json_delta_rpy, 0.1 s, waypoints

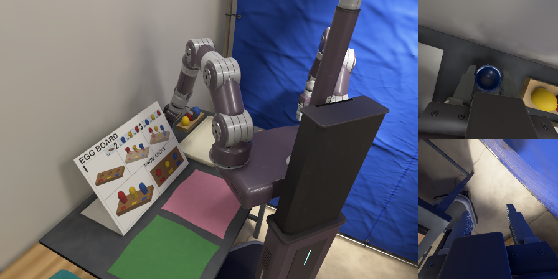R 408 -433 70, -1 1 -100, 1 -100 -1, 62. L 535 251 67, 25 25 -93, 72 -69 1, 43. Base. Camera -586 575 864, 73 -35 -59, -40 -92 5

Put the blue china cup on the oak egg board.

{"right": {"position": {"x": 1.0, "y": 0.3, "z": 0.4}, "rotation": {"roll": -0.3, "pitch": -0.4, "yaw": -0.4}}, "left": {"position": {"x": -6.9, "y": -14.5, "z": 16.3}, "rotation": {"roll": -0.4, "pitch": 0.4, "yaw": -0.1}, "grip": 0.35}, "base": {"forward": 0.7, "left": -0.5, "turn_left": -0.1}}
